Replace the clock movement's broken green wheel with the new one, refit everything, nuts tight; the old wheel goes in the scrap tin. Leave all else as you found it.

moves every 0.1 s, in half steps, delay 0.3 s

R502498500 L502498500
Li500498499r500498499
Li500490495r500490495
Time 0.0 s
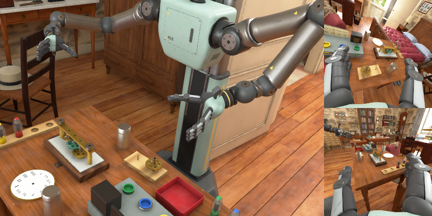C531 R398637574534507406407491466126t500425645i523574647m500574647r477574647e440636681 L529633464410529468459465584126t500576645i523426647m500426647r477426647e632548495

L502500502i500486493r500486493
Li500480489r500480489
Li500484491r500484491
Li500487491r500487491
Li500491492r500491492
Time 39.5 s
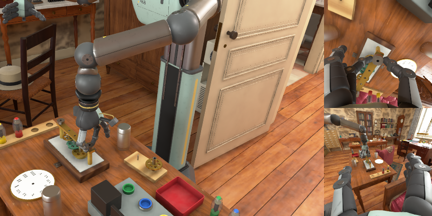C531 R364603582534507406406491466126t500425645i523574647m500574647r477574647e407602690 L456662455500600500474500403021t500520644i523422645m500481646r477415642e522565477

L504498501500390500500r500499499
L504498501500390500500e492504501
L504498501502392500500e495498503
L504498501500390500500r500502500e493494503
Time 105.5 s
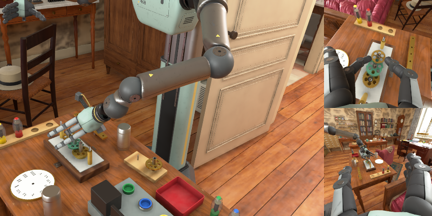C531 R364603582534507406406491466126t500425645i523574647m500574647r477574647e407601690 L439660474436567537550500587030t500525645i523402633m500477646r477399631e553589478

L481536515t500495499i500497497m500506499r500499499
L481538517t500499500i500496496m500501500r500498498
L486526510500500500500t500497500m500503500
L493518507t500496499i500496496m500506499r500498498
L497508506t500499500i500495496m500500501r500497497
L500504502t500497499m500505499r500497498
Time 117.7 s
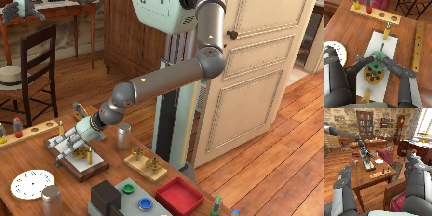C531 R364603582534507406406491466126t500425645i523574647m500574647r477574647e407601690 L441669471443574535552500585020t500520644i523402633m500483646r477400631e546591478

Lt500496500m500504500
hold
Lt500495500m500505500
Lt500496500m500504500
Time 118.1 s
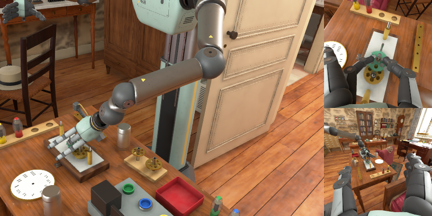C531 R364603582534507406406491466126t500425645i523574647m500574647r477574647e407601690 L441669471443574535552500585019t500520645i523399631m500483646r477398629e546591478

Lt500496500m500504500
Lt500495500m500500501
Lt500498499i500499499m500504498r500501501
Lt500495498i500502501m500510496r500504503
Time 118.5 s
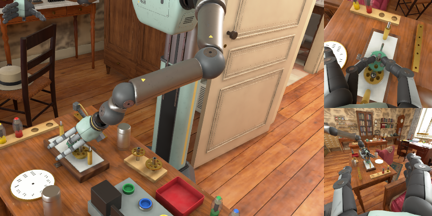C531 R364603582534507406406491466126t500425645i523574647m500574647r477574647e407601690 L441669471443574535552500585011t500516645i523399630m500487647r477398629e546591478

Lt500493496i500505504m500515493r500506505
Lt500493497i500507506m500513494r500506505
L502496500t500492497i500506505m500513495r500506505
L502490500i500504503r500506505
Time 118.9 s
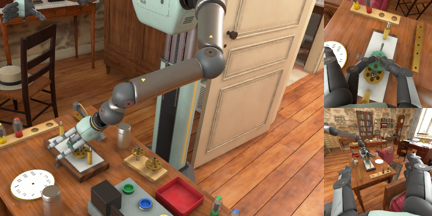C531 R364603582534507406406491466126t500425645i523574647m500574647r477574647e407601690 L441669471443574535552500585009t500515645i523399631m500488647r477398630e546591478

L502476500i500504502r500507505e501484494
L502462500r500507504
L502450500i500501501r500507504
L504446501r500507504
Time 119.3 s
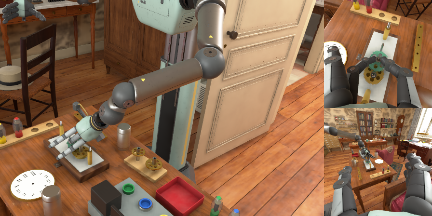C531 R364603582534507406406491466126t500425645i523574647m500574647r477574647e407601690 L441669471443574535552500585007t500514644i523408638m500489646r477406636e547591478

L502446500r500507504
L502450502r500507504
L502460500r500506503
L504472501
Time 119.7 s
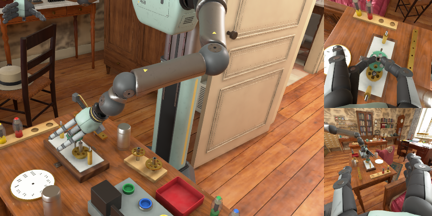C531 R364603582534507406406491466126t500425645i523574647m500574647r477574647e407601690 L441660471443574535552500585007t500514644i523413642m500489646r477414641e549586477

L502484500
L502492500
hold
hold
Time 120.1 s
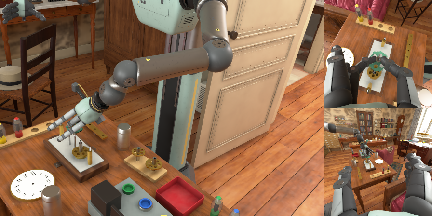C531 R364603582534507406406491466126t500425645i523574647m500574647r477574647e407601690 L441651471443574535552500585007t500514644i523412641m500489647r477421645e550583476

L526496492500496500500
L554496480498490498500
L580498468498484498500
L597500460498482498500e584484507
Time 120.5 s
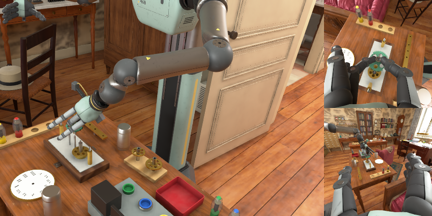C531 R364603582534507406406491466126t500425645i523574647m500574647r477574647e407601690 L441651471443574535552500585007t500514644i523412641m500489647r477421645e550583476

L604502457498480498500e587480511
L604506457498480498500e586480517
L601512459498480498500
L601514459498480498500
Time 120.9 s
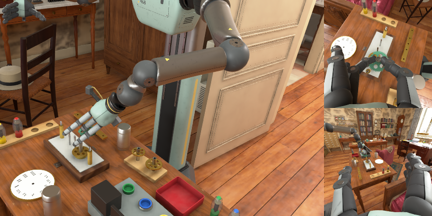C531 R364603582534507406407491466126t500425645i523574647m500574647r477574647e407601690 L456651464441576528543500590007t500514644i523412641m500489647r477421645e565581476

L603516459498478500500
L599516460498480500500
L604518457498480500500
L599518458498480502500
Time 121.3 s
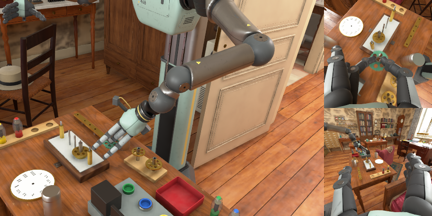C531 R364603582534507406406491466126t500425645i523574647m500574647r477574647e407601690 L478653454439577518528501596007t500514644i523412641m500489647r477421645e584576481

L599520460500478502500
L601520459500478502500
L601518459498480502500
L599518458497480504500
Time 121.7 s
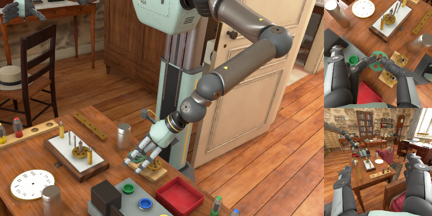C531 R365603582534507406407491466126t500425645i523574647m500574647r477574647e407601690 L499658445437577507514502599007t500514644i523412641m500489647r477421645e597571487

L591516463499480504500
L577514469499484504500
L556508478498488502500
L534506487498492502500
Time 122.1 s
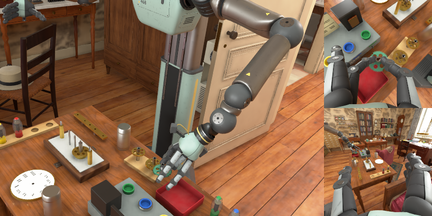C531 R365603582534507406407491466126t500425645i523574647m500574647r477574647e407601689 L520662435435576496498503600007t500514644i523412641m500489647r477421645e605565492

L521502493
L512500498500498500500
hold
L504498501
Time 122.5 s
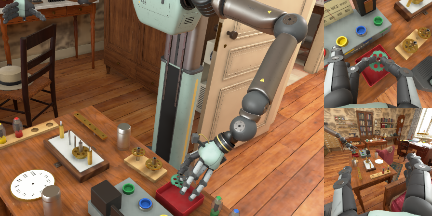C531 R365603582534507406406491466126t500425645i523574647m500574647r477574647e406601689 L534665430434574489488503599007t500514644i523412641m500489647r477421645e608563494

hold
hold
L499498504
hold
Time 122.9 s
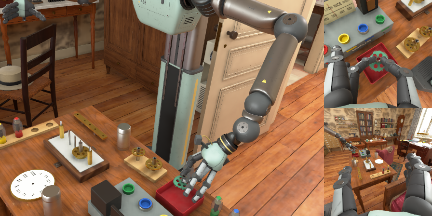C531 R365603582534507406406491466126t500425645i523574647m500574647r477574647e406601689 L535665429434575489487503599007t500514644i523412641m500489647r477421645e608563494

hold
hold
hold
hold
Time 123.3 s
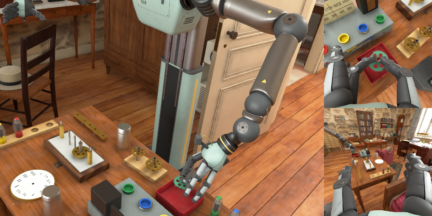C531 R365603582534507406406491466126t500425645i523574647m500574647r477574647e407601689 L535665429434575489487503599007t500514644i523412641m500489647r477421645e608563494

L500498502
hold
hold
hold
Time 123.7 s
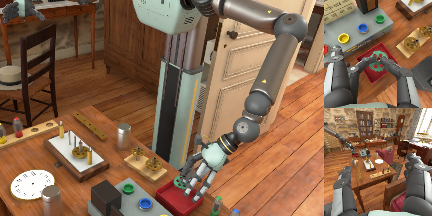C531 R365603582534507406406491466126t500425645i523574647m500574647r477574647e407601689 L535665429434575489487503599007t500514644i523412641m500489647r477421645e608563494

L498518500
L496538499
L498544500500500502500
L498536498
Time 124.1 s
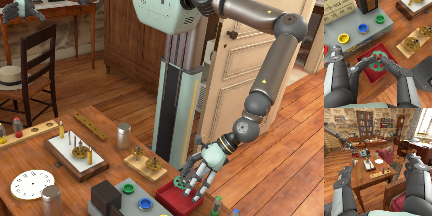C531 R365603582534507406406491466126t500425645i523574647m500574647r477574647e407601689 L535665429434575489487503599007t500514644i523412641m500489647r477421645e608563494

L500528500
L502520502
L502512502
Lt500495498i500499500m500510496r500501500
